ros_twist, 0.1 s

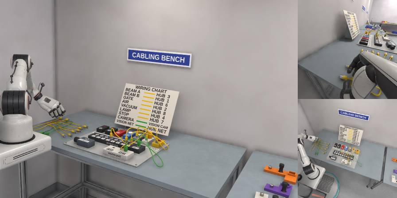R 687 382 33, 50 7 -86, 13 -99 0, 16, tips 24 38 154, 25 89 156, 9 61 104, -14 57 93, -30 56 84. Base. Camera -794 -1199 671, 85 47 -22, 50 -87 6

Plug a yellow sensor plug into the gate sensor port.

twist: {linear: {x: -0.008, y: -0.021, z: -0.010}, angular: {x: 0.00, y: 0.00, z: 0.16}}
gripper: {position: 0.013}
thumb: {thumb_x: -0.004, thumb_y: -0.013, thumb_z: -0.005}
index: {index_x: 0.003, index_y: -0.014, index_z: -0.007}
middle: {middle_x: 0.000, middle_y: 0.000, middle_z: 0.000}
ring: {ring_x: 0.000, ring_y: 0.000, ring_z: 0.000}
little: {little_x: 0.000, little_y: 0.000, little_z: 0.000}
cmd_vel: {linear: {x: 0.000, y: 0.000}, angular: {z: 0.00}}
